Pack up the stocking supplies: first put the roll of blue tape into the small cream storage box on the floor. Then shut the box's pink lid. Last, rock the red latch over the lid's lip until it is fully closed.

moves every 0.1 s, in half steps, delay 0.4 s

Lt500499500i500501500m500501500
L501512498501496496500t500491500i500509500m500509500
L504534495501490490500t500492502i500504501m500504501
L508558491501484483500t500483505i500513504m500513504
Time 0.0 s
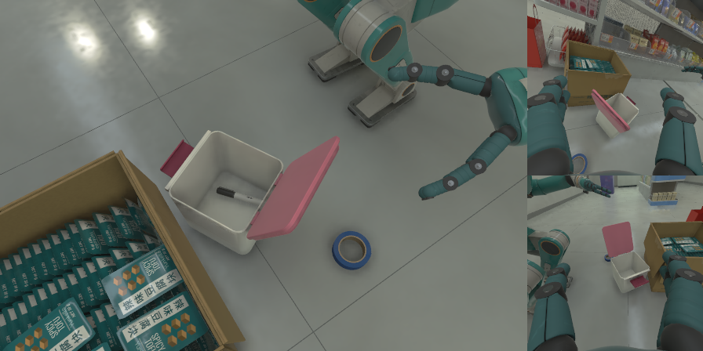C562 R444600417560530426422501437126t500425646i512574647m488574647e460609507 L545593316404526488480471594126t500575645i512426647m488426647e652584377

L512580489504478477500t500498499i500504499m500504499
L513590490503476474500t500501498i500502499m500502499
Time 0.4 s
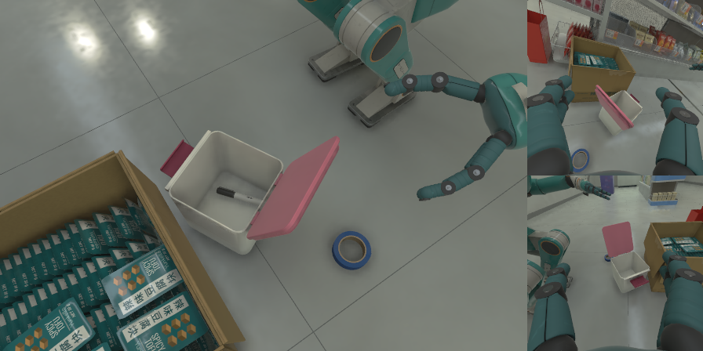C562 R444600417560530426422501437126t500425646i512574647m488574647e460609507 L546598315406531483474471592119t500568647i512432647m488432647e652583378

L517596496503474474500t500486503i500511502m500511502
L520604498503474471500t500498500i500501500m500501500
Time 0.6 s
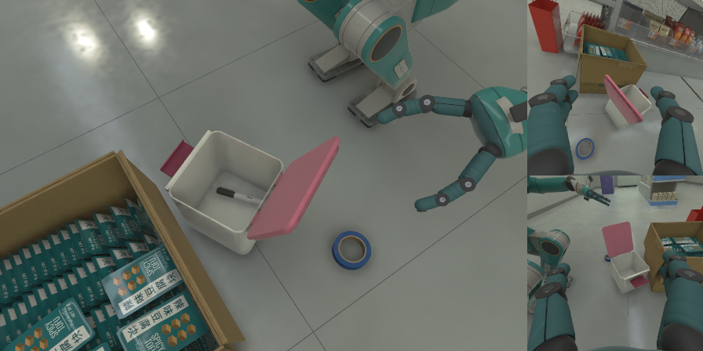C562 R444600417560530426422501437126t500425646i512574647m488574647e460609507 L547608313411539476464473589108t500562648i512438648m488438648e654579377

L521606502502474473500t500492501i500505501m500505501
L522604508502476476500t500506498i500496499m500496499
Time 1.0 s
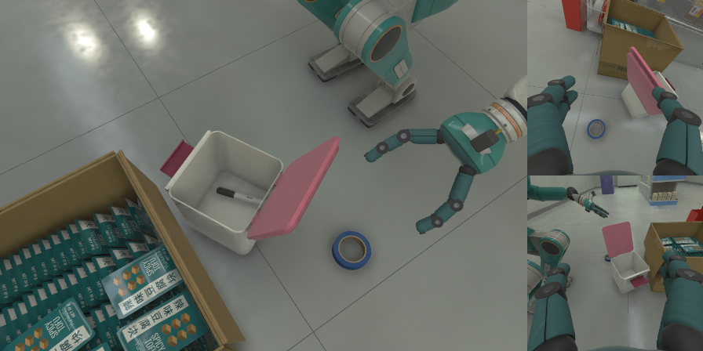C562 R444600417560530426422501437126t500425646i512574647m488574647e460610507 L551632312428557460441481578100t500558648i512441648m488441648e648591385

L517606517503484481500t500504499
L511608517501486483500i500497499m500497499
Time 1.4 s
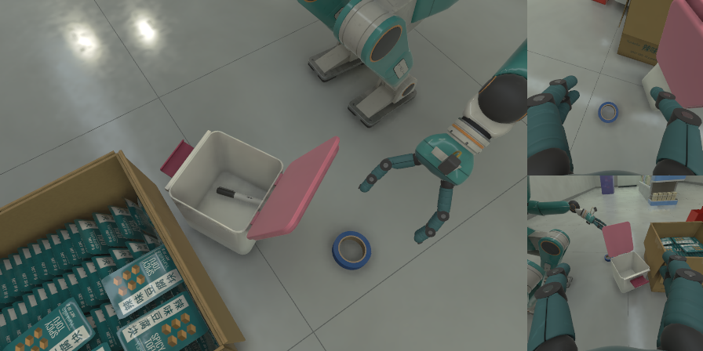C562 R444600417560530426422501437126t500425646i512574647m488574647e460610507 L556652314444567452428489568103t500560647i512440648m488440648e638602397

L497608516502492491500
L491604514501494493500
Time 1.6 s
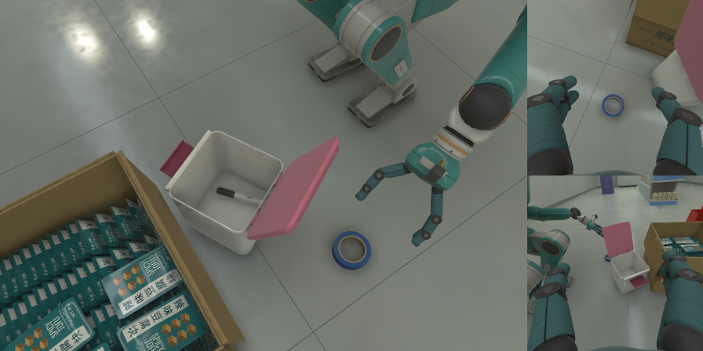C562 R444600417560530426422501437126t500425646i512574647m488574647e460610507 L558664316452571449423493564108t500563646i512438647m488438647e632606403

L490600512501496496500
L490586512
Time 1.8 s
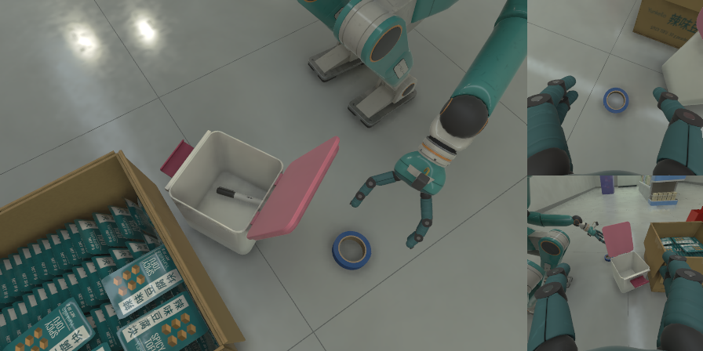C562 R444600417560530426422501437126t500425646i512574647m488574647e460610507 L559676318457573447421497561110t500564646i512437647m488437647e625610407

L492562509500498497500
L493538505
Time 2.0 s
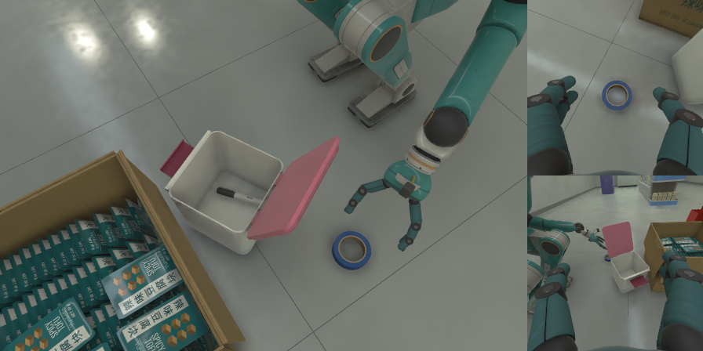C562 R444600417560530426422501437126t500425646i512574647m488574647e460610507 L558688319460575447419499559110t500564645i512437647m488437647e619614408

hold
L500502500
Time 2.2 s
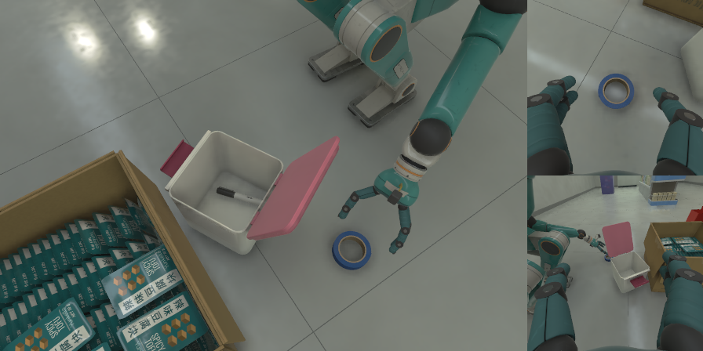C562 R444600417560530426422501437126t500425646i512574647m488574647e460610507 L557699321462575447418499558110t500564645i512437647m488437647e614617408

L502500501
hold
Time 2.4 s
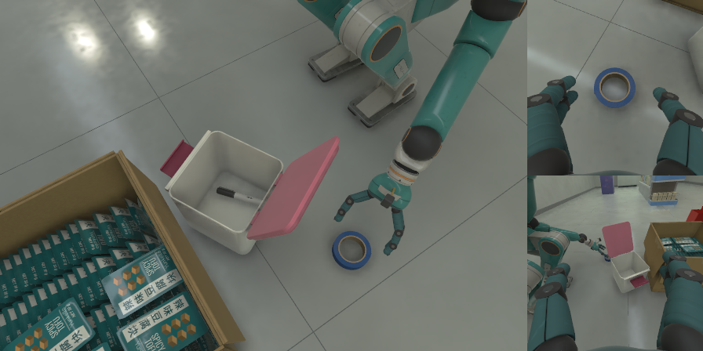C562 R444600417560530426422501437126t500425646i512574647m488574647e460610507 L556705322463576446418500557110t500564645i512437647m488437647e611619407

L498508496t500497500i500501500m500501500
L493524489t500492501i500505501m500505501
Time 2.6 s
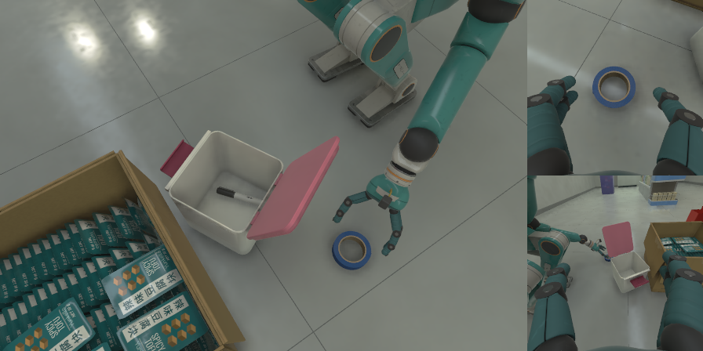C562 R444600417560530426422501437126t500425646i512574647m488574647e460610507 L556706322463576446418500557110t500564645i512437647m488437647e609620406

L490538484t500497500i500501500m500501500
L489542483500500503500t500493501i500505501m500505501
L492540485t500502499i500500499m500500499
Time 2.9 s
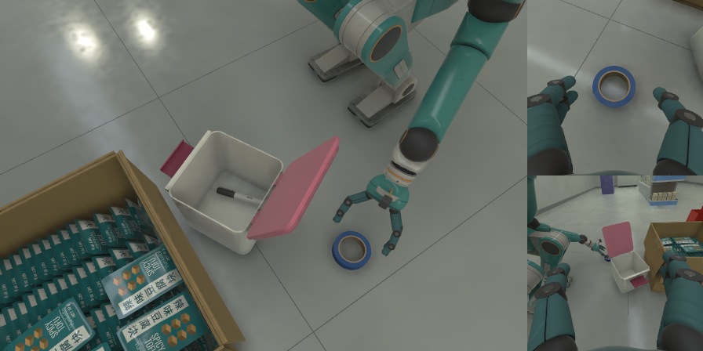C562 R444600417560530426422501437126t500425646i512574647m488574647e460610507 L556706322463576446418500557110t500564645i512437647m488437647e609620407

L495536490500500500500t500498500i500503500m500503500
L495530493t500502499i500500499m500500499
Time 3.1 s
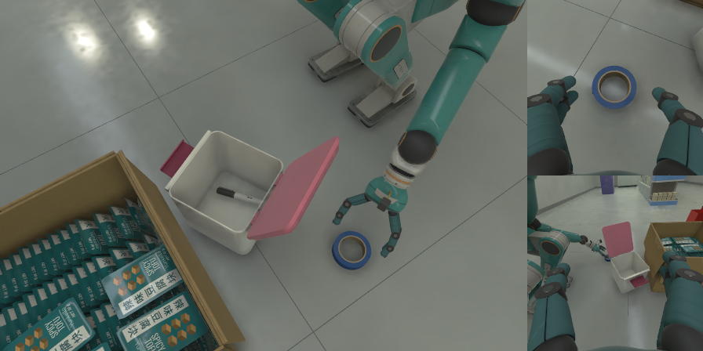C562 R444600417560530426422501437126t500425646i512574647m488574647e460610507 L555708321463576446418500557106t500561646i512438647m488438647e608621405

L495526493t500497500i500504500m500504500
L498520496t500497500i500504500m500504500
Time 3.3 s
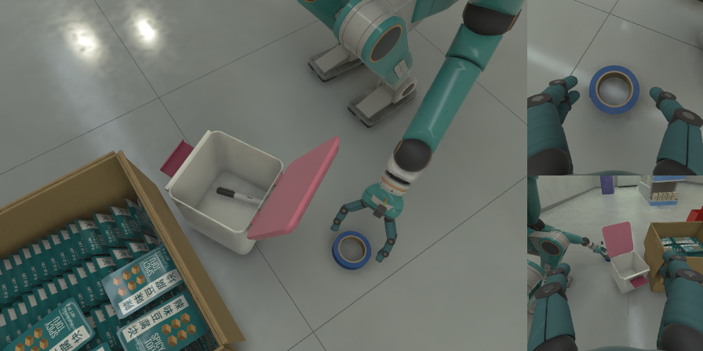C562 R444600417560530426422501437126t500425646i512574647m488574647e460610507 L554713319462575446418499557102t500559646i512440647m488440647e607623401

Lt500496500i500505500m500505500
Lt500496500
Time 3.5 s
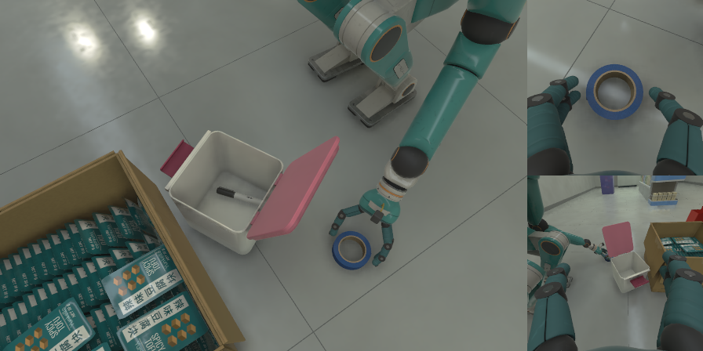C562 R444600417560530426422501437126t500425646i512574647m488574647e460610507 L553717318462575446418499557100t500559646i512441647m488441647e605625398

Lt500490501i500508501m500508501
Lt500489501i500508501m500509501
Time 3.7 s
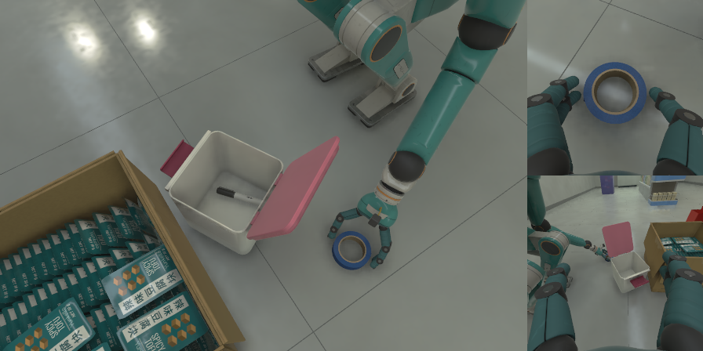C562 R444600417560530426422501437126t500425646i512574647m488574647e460610507 L553720317462575446418499557099t500558645i512442647m488442647e604626395

Lt500486500i500510500m500513500
L499502502t500488499i500511500m500511500
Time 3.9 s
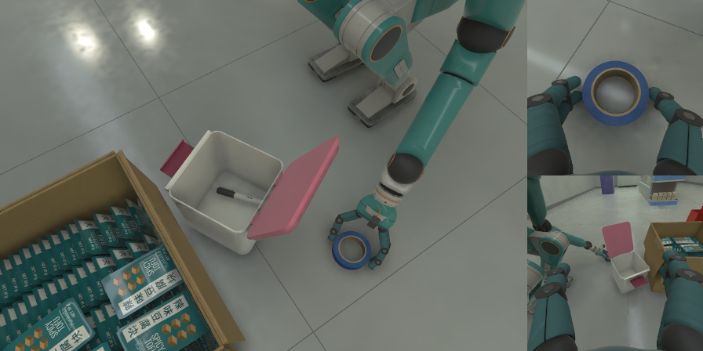C562 R444600417560530426422501437126t500425646i512574647m488574647e460610507 L553721317462575446418500557094t500556646i512445647m488445647e604626395

Lt500487499i500514500m500511500
Lt500486499i500514500m500512500
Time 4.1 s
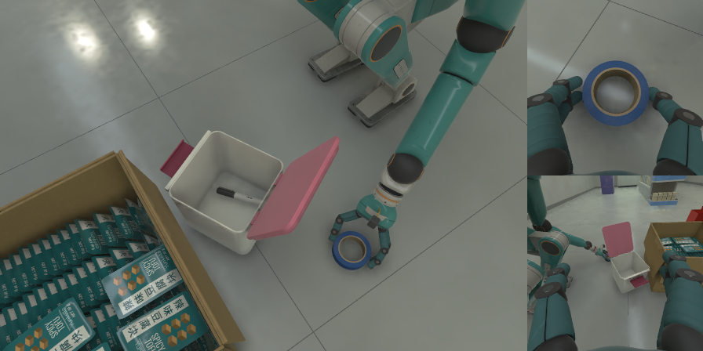C562 R444600417560530426422501437126t500425646i512574647m488574647e460610507 L553721317462575446418500557089t500553646i512448647m488445647e603626395

Li500515499
Lt500486499m500513500
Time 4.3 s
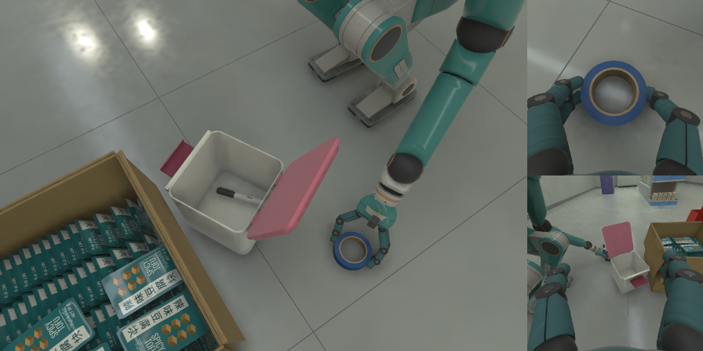C562 R444600417560530426422501437126t500425646i512574647m488574647e460610507 L553721317462575446418500557083t500549646i512449647m488449647e603626395

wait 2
L498482499
L497458495
L491434482e514490517
L486422470e512492510
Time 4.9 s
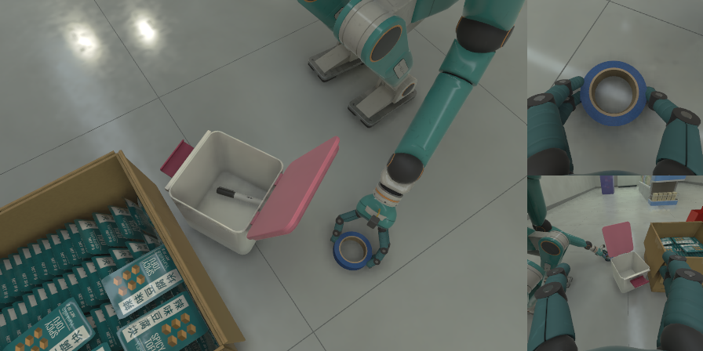C562 R444600417560530426422501437126t500425646i512574647m488574647e460610507 L552721317462575446418500557082t500549646i512450647m488450647e603626395

L481412458e509496502
L476410454500498500500e504502493
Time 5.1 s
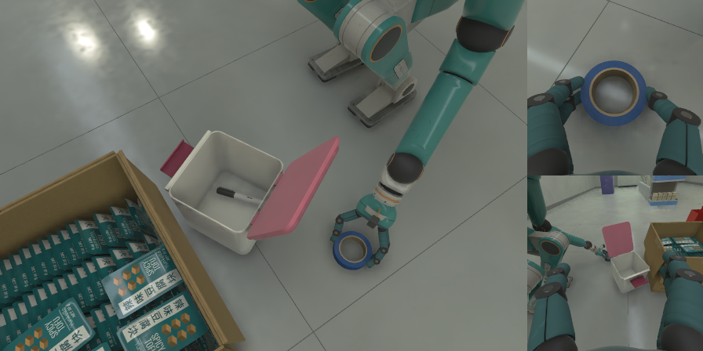C562 R444600417560530426422501437126t500425646i512574647m488574647e460610507 L552719317462576446418500557082t500549646i512450647m488450647e604626396

L476408451e500504484
L477406449
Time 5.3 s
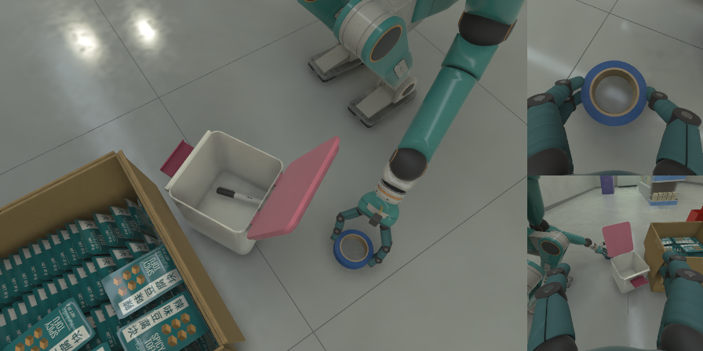C562 R444600417560530426422501437126t500425646i512574647m488574647e460609507 L552713315462575446418499557082t500549646i512450647m488450647e605625398

L477406449
L476408451
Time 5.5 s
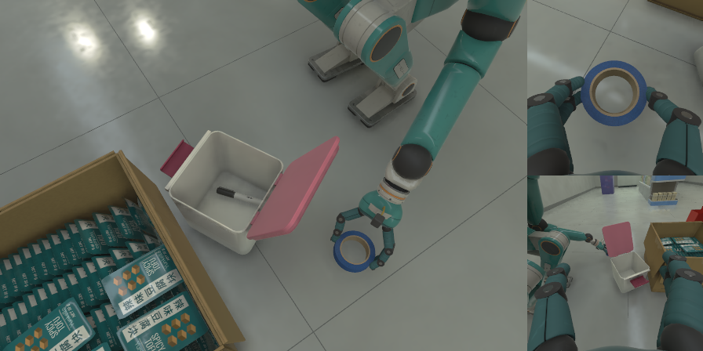C562 R444600417560530426422501437126t500425646i512574647m488574647e460609507 L549703311462575446418499557082t500549646i512450647m488451647e606624398

L476408451
L473408451499498502500
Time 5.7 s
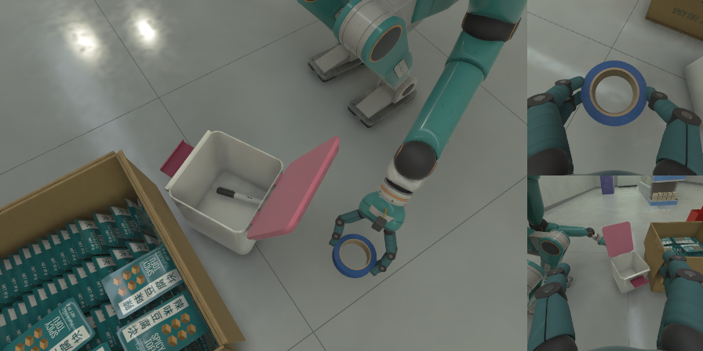C562 R444600417560530426422501437126t500425646i512574647m488574647e460609507 L546691304463576446417500556082t500549646i512450647m488451647e606625395

L471408454
L466408456
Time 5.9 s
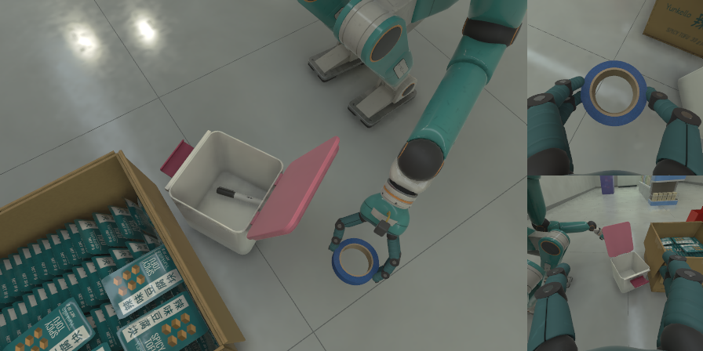C562 R444600417560530426422501437126t500425646i512574647m488574647e460609507 L544680299463576446418500557082t500549646i512450647m488451647e605626391

L464408459
L457408461501500498500e465504418
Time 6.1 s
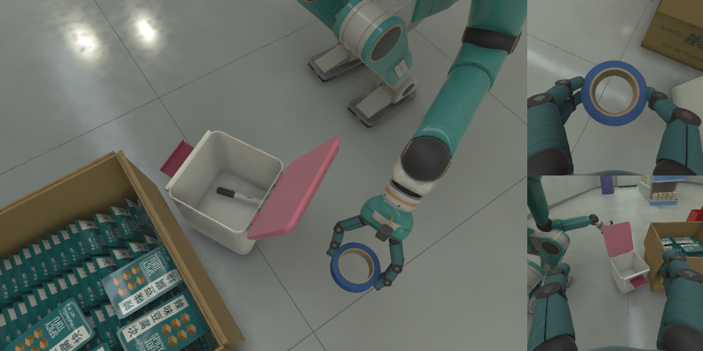C562 R444600417560530426422501437126t500425646i512574647m488574647e460609507 L541670294463575446417499556082t500549646i512450647m488451647e604627385

L450412469e453502416
L443414475501498498500e442500420
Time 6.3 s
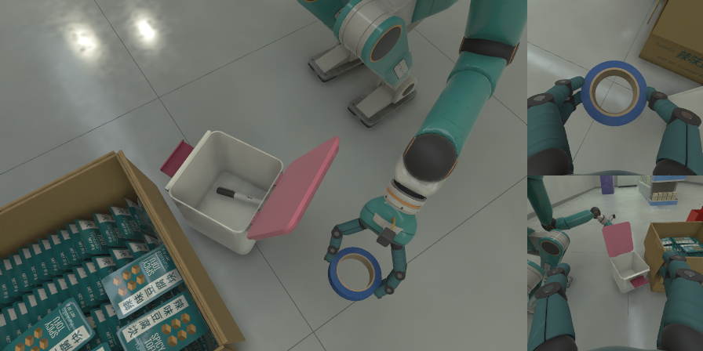C562 R444600417560530426422501437126t500425646i512574647m488574647e460609507 L538663290463575446417499556082t500549646i512450647m488451647e602628382

L433418486501498498500
L424426497503500497500
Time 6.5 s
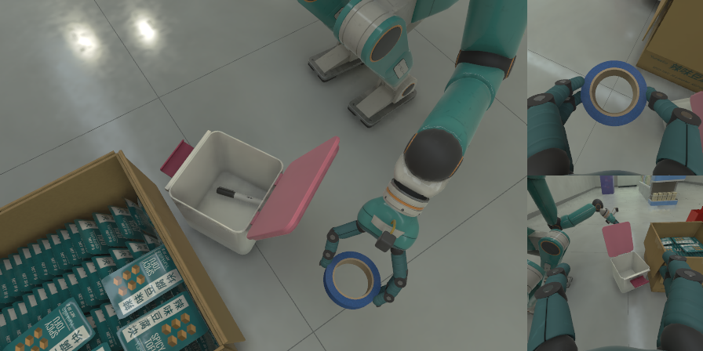C562 R444600417560530426422501437126t500425646i512574647m488574647e460609507 L533650284463575446417499556082t500549646i512450647m488451647e597629370

L416438510
L411450522503500497500
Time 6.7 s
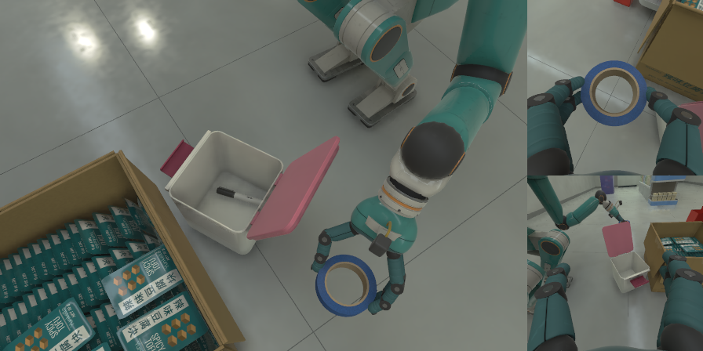C562 R444600417560530426422501437126t500425646i512574647m488574647e460609507 L529643282463576446417499556082t500549646i512450647m488451647e594629365

L408462538504500498500
L411476550
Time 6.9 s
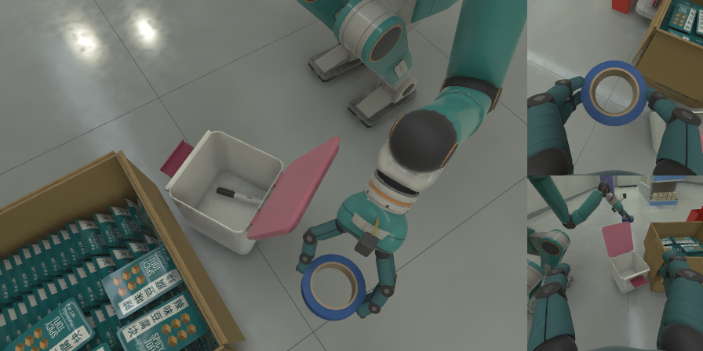C562 R444600417560530426422501437126t500425646i512574647m488574647e460610507 L520632280464576446417500555082t500549646i512450647m488451647e582628354

L419494565e445500516
L430510577e460504532
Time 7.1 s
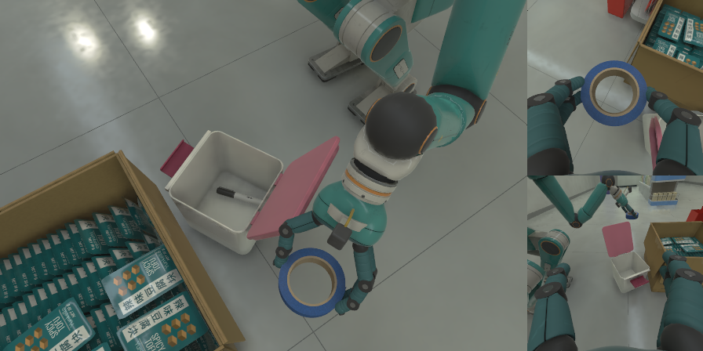C562 R444600417560530426422501437126t500425646i512574647m488574647e460610507 L513627281465577447417500555082t500549646i512450647m488451647e577628351

L442528582500498500500e473510548
L450542584503496500500e484512557
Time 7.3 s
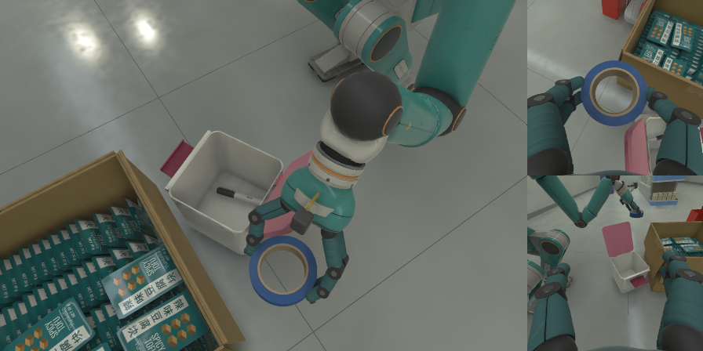C562 R444600417560530426422501437126t500425646i512574647m488574647e460610507 L500622286465578448417500555082t500549646i512450647m488451647e564626349

L459556583506494500500e489512559
L467562577507492498500e492510559
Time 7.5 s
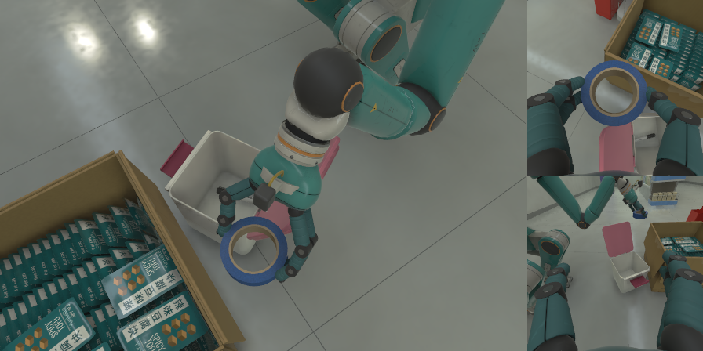C562 R444600417560530426422501437126t500425646i512574647m488574647e460610507 L494622292466578448417500555082t500549646i512450647m488451647e561626350

L473572572510490495500e494508557
L478578570512488495500e495506556
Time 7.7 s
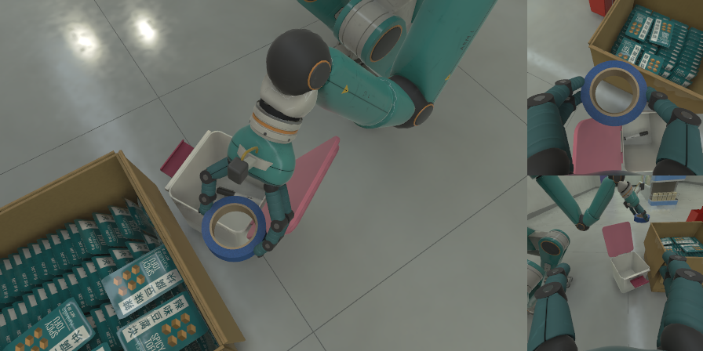C562 R444600417560530426422501437126t500425646i512574647m488574647e460610507 L487625300466578448416500555082t500549646i512450647m488451647e558627355

L483584564515488494500e496504551
L487586559516488493500e494502547
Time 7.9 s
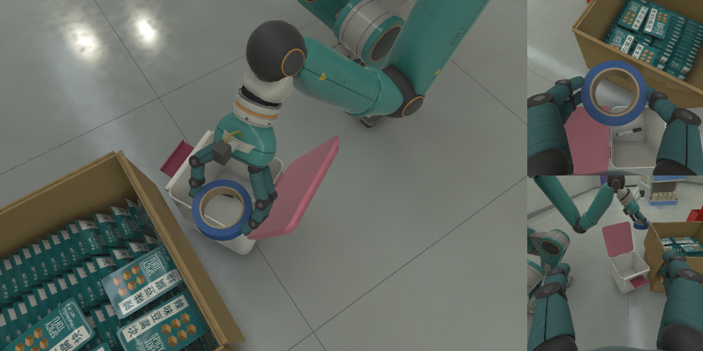C562 R444600417560530426422501437126t500425646i512574647m488574647e460609507 L482632312468580449414499552082t500549646i512450647m488451647e557629365

L490586555515486492500e492498540
L490580549514486493500e491498532
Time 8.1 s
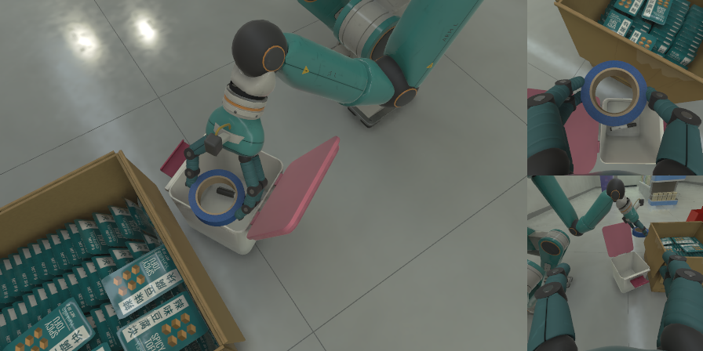C562 R444600417560530426422501437126t500425646i512574647m488574647e460609507 L480638317471582450413499549082t500549646i512450647m488451647e556630368

L492564540512490495500e496498515
L495542527508494496500e497500503
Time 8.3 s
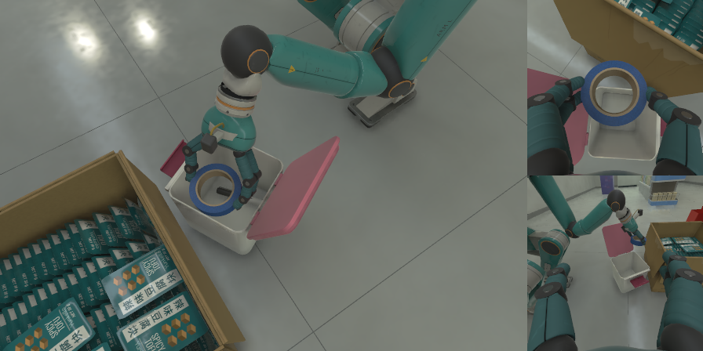C562 R444600417560530426422501437126t500425646i512574647m488574647e460610507 L478648325475585453411499545082t500549646i512450647m488451647e556630374

L498520514506496500500
L499506504
